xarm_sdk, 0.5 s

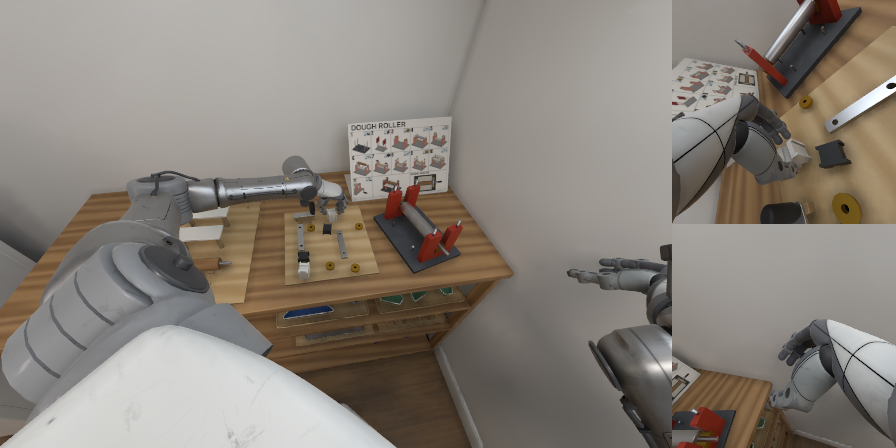R 588 -186 307, 50 50 -71, 70 -71 -1, 50, tips 13 18 134, 25 84 135, 6 84 136, -11 84 132. L 637 445 58, 11 13 -99, -77 64 0, 37, tips 14 -24 134, 25 -77 135, 6 -78 135, -11 -78 131. Base. Head 36 47. Camera 120 49 689, 55 40 -73, 59 -81 0
right.set_servo_cartesian([587.5, -185.7, 307.4, -179.4, -45.2, 44.3])
right.set_gripper_position(407)
right.move_thumb(13.2, 17.9, 133.8)
right.move_index(25.1, 83.7, 135.5)
right.move_middle(6.4, 83.9, 135.6)
right.move_ring(-11.1, 84.4, 131.6)
left.set_servo_cartesian([636.5, 444.5, 57.9, 179.8, 9.9, -129.9])
left.set_gripper_position(306)
left.move_thumb(14.2, -24.1, 134.2)
left.move_index(24.7, -77.5, 135.2)
left.move_middle(6.3, -77.7, 135.5)
left.move_ring(-11.5, -78.3, 131.5)
base.move(0.0, 0.0, 0.0)
head.move(36.1, 46.9)

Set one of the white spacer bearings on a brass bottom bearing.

right.set_servo_cartesian([587.3, -185.8, 307.8, -179.4, -45.2, 44.3])
right.set_gripper_position(406)
right.move_thumb(13.4, 17.8, 133.8)
right.move_index(25.3, 83.2, 135.5)
right.move_middle(6.4, 84.0, 135.6)
right.move_ring(-11.2, 84.3, 131.6)
left.set_servo_cartesian([636.5, 444.4, 46.3, 179.9, 10.0, -129.8])
left.set_gripper_position(235)
left.move_thumb(15.2, -30.1, 134.2)
left.move_index(24.7, -73.5, 135.2)
left.move_middle(6.3, -71.7, 135.5)
left.move_ring(-11.5, -72.3, 131.5)
head.move(36.0, 46.9)
